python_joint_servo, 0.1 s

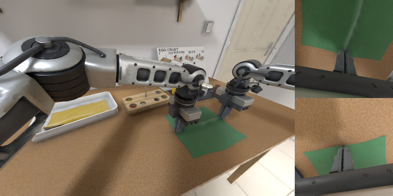R joints 122 70 -120 100 -80 89 -74, 422 -386 24, 0 0 -100, -98 -19 0, 2. L joints 111 -17 -105 68 -63 79 1, 379 -162 23, 0 0 -100, -98 -19 0, 2. Torso joints 229. Base. Head -7 31. Camera 129 -11 325, 85 -10 -52, -12 -99 0
right.servo_j([2.126, 1.227, -2.092, 1.739, -1.395, 1.545, -1.300])
right.gripper.move(0.002)
left.servo_j([1.938, -0.299, -1.830, 1.193, -1.102, 1.375, 0.021])
left.gripper.move(0.002)
torso.move(0.229)
base.move(0.000, 0.000, 0.000)
head.move(-0.121, 0.550)

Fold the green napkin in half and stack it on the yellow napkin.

right.servo_j([2.156, 1.217, -2.064, 1.719, -1.373, 1.600, -1.306])
right.gripper.move(0.004)
left.servo_j([1.970, -0.290, -1.799, 1.182, -1.082, 1.411, 0.012])
left.gripper.move(0.003)
